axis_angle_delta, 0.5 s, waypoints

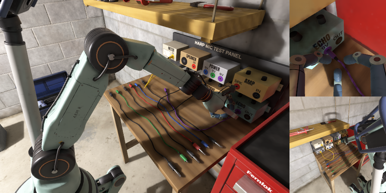R 662 -186 40, 61 -49 -62, -79 -37 -49, 29, tips 0 -23 132, 19 12 132, -19 11 132. Base. Camera 96 -428 535, 40 70 -60, 84 -53 -6

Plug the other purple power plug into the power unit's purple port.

position: -5.6 1.2 3.5; rotation: 0.77 -0.37 -0.53 1.8; gripper: 7.4; thumb: 0.0 -2.1 1.3; index: 2.0 1.1 1.5; middle: -2.0 1.2 1.5
